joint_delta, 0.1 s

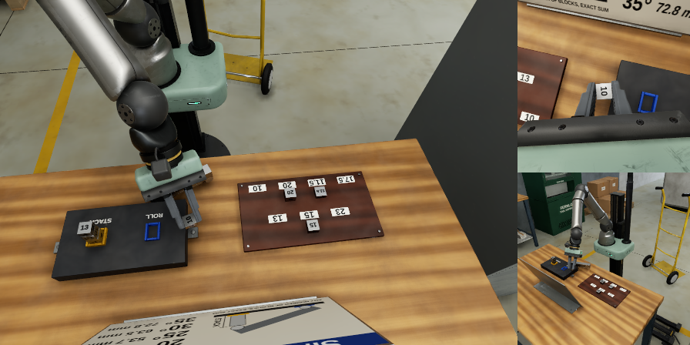R joints 32 29 53 115 -56 23 -139, 592 122 902, 50 16 -85, 31 -95 0, 23. Torso joints 420. Camera 855 223 1446, -54 7 -84, 12 99 1

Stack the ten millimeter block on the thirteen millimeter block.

R579483530496546518461490
